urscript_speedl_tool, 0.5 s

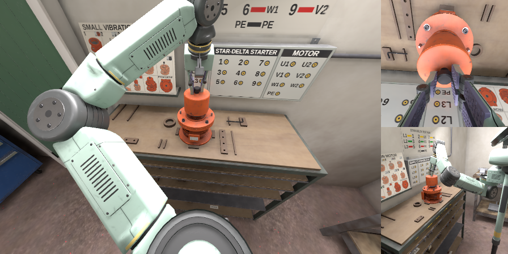R 25 223 460, 0 94 33, -100 0 2, 25. Base. Head 9 43. Camera 495, 0 68 73, 100 0 0

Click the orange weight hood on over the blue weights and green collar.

speedl(in_tool([0.019, -0.001, 0.054, 0.00, 0.00, 0.00]), a=5)
rq_move(238)
set_base([0.000, 0.000, 0.000])
set_head([0.00, 0.00])
